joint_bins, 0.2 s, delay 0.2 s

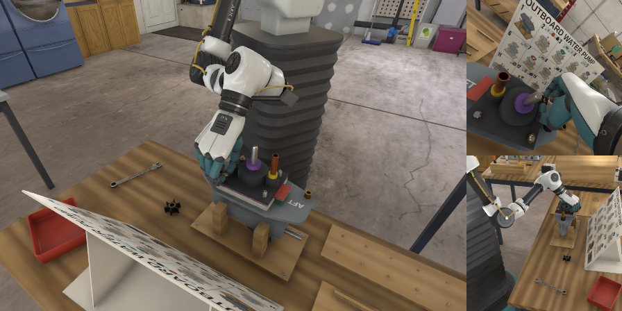R joints 5 27 104 -4 -90 60, 428 -447 194, 0 1 -100, 53 -85 0, 6, tips 18 31 106, 18 61 108, 6 43 73, -10 40 65, -21 39 58. Torso joints 450. Base. Camera 797 -609 562, -71 35 -61, 44 90 1

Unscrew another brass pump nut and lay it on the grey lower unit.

122 136 133 142 137 115 0 129 128 126 129 125 127 128 128 128 128 128 128 128 128 128 128 128 128 128
